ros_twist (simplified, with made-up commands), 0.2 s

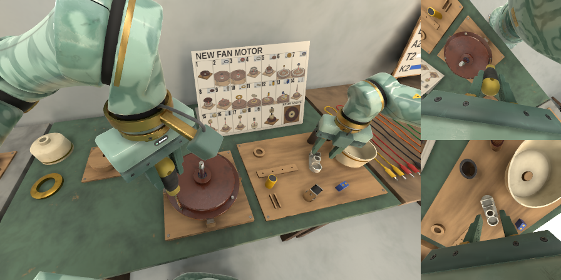R 508 -311 64, 1 0 -100, -30 -95 0, 39. L 297 94 232, -3 -2 -100, -77 63 1, 31. Base. Head 6 50. Camera 162 7 495, 64 6 -77, 10 -100 0

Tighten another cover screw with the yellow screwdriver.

right_twist: {linear: {x: 0.000, y: 0.000, z: 0.000}, angular: {x: 0.00, y: 0.00, z: 0.00}}
right_gripper: {position: 0.039}
left_twist: {linear: {x: 0.001, y: -0.002, z: 0.030}, angular: {x: -0.01, y: 0.00, z: 0.07}}
left_gripper: {position: 0.022}
cmd_vel: {linear: {x: 0.000, y: 0.000}, angular: {z: 0.00}}
head: {pan: 0.00, tilt: 0.00}
